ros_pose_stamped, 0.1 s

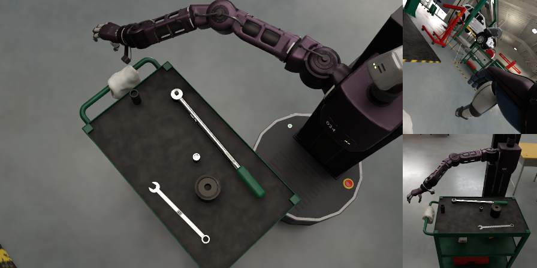R 417 -754 68, 14 -31 -94, 38 -86 34, 57, tips 13 4 105, 18 75 106, 3 74 106, -10 75 102, -23 75 91. Camera 643 3 1303, -20 -23 -95, -75 66 -1
pose: {position: {x: 0.4165, y: -0.7540, z: 0.0682}, orientation: {x: 0.963, y: 0.205, z: 0.035, w: 0.170}}
gripper: {position: 0.0573}
thumb: {thumb_x: 0.0128, thumb_y: 0.0045, thumb_z: 0.1049}
index: {index_x: 0.0180, index_y: 0.0746, index_z: 0.1058}
middle: {middle_x: 0.0029, middle_y: 0.0743, middle_z: 0.1055}
ring: {ring_x: -0.0105, ring_y: 0.0753, ring_z: 0.1023}
little: {little_x: -0.0230, little_y: 0.0747, little_z: 0.0913}

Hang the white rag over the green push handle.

pose: {position: {x: 0.4168, y: -0.7540, z: 0.1103}, orientation: {x: 0.963, y: 0.206, z: 0.036, w: 0.169}}
gripper: {position: 0.0610}
thumb: {thumb_x: 0.0128, thumb_y: 0.0023, thumb_z: 0.1048}
index: {index_x: 0.0179, index_y: 0.0763, index_z: 0.1056}
middle: {middle_x: 0.0029, middle_y: 0.0761, middle_z: 0.1054}
ring: {ring_x: -0.0104, ring_y: 0.0771, ring_z: 0.1022}
little: {little_x: -0.0228, little_y: 0.0759, little_z: 0.0909}
